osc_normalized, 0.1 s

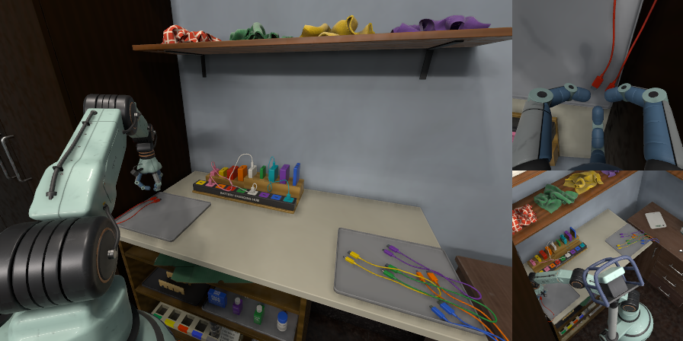R 521 400 71, -1 -1 -100, 34 94 -1, 23, tips 0 -20 133, 17 10 133, -17 10 133. Base. Camera -144 -360 551, 85 35 -40, 38 -93 0

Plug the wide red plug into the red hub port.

[-0.012, 0.009, -0.050, 0.013, -0.002, 0.002, 0.67, 0.000, 0.000, 0.000, 0.000, 0.000, 0.000, 0.000, 0.000, 0.000, 0.000, 0.000, 0.000]
